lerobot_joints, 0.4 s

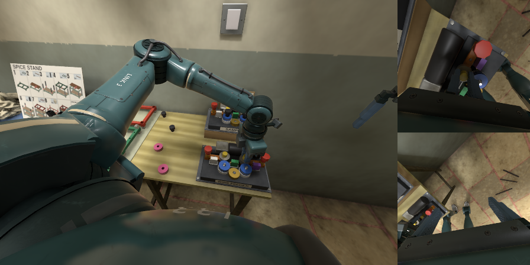R joints 105 31 -88 72 -81 104 -138, 544 -194 264, 1 0 -100, 0 -100 0, 110. L joints 102 28 -112 105 94 -68 26, 436 75 75, 6 -6 -100, -76 -65 -1, 18. Torso joints 348. Base. Camera 93 48 480, 59 42 -69, 58 -81 0
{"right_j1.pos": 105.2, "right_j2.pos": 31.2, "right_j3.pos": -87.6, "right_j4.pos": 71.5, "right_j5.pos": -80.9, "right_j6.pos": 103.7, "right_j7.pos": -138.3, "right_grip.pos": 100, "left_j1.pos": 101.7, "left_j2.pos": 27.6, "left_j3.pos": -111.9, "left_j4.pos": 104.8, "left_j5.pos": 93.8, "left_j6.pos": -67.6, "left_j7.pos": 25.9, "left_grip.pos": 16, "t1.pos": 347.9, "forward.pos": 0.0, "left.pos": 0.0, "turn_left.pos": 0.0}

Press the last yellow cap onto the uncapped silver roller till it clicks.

{"right_j1.pos": 105.3, "right_j2.pos": 31.0, "right_j3.pos": -87.5, "right_j4.pos": 71.1, "right_j5.pos": -80.8, "right_j6.pos": 103.9, "right_j7.pos": -138.6, "right_grip.pos": 100, "left_j1.pos": 101.5, "left_j2.pos": 27.3, "left_j3.pos": -112.0, "left_j4.pos": 104.7, "left_j5.pos": 93.8, "left_j6.pos": -68.0, "left_j7.pos": 26.1, "left_grip.pos": 8, "t1.pos": 346.4, "forward.pos": 0.1, "left.pos": -0.1, "turn_left.pos": 0.0}
